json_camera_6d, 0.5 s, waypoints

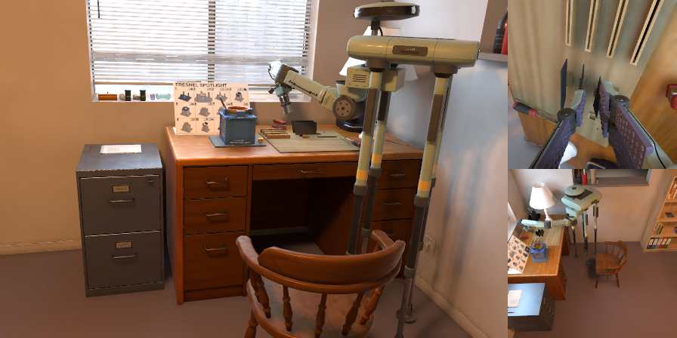R 192 -325 2465, 28 96 6, -40 6 92, 18. Base. Camera 576, 5 -95 -31
{"arm": {"position": [0.192, -0.325, 2.465], "rotation": [-0.873, 0.282, -0.397, -0.396, 0.065, 0.916], "gripper": 0.018}, "base": [0.000, 0.000, 0.000]}

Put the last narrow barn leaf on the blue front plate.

{"arm": {"position": [0.247, -0.287, 2.501], "rotation": [-0.936, 0.242, -0.255, -0.245, 0.071, 0.967], "gripper": 0.018}, "base": [0.000, 0.000, 0.000]}
